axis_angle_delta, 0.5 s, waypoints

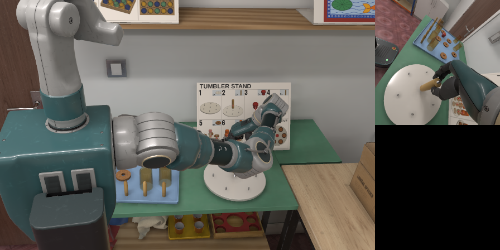R 441 -529 1049, -2 0 -100, 31 95 0, 18, tips 15 29 125, 24 63 126, 5 61 125, -10 43 56, -22 42 51. Base. Camera -535 -111 1867, 81 -18 -56, -19 -98 4

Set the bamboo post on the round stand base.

position: 0.0 -0.2 -1.2; gripper: 0.4; thumb: 0.2 1.8 -0.5; index: -0.1 -1.0 -0.3; middle: 0.0 -0.7 -0.3; ring: 0.0 0.0 0.0; little: 0.1 -0.1 0.0
base: 0.0 0.0 0.0
